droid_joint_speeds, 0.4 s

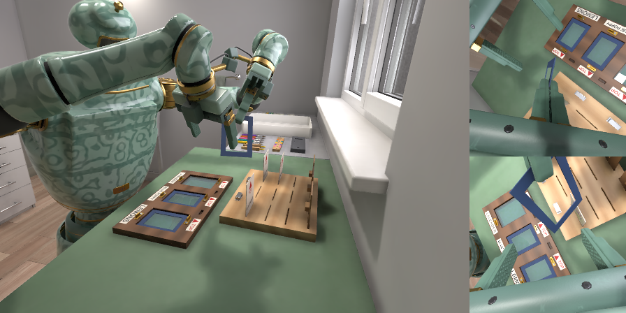R joints 118 22 -77 80 148 -102 2, 569 -5 221, -12 49 -86, 99 6 -10, 91. L joints 104 32 -53 89 143 -112 -44, 579 81 250, -1 -62 -78, -63 61 -48, 0. Torso joints 144. Base. Camera 926 -443 377, -53 78 -34, 82 57 2

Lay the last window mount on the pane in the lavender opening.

[-0.03, -0.18, 0.25, -0.64, 0.42, -0.50, -0.74, 0.17, -0.04, -0.24, 0.15, -0.18, 0.14, -0.20, -0.65, 1.00, 0.000, 0.000, 0.000, 0.000]
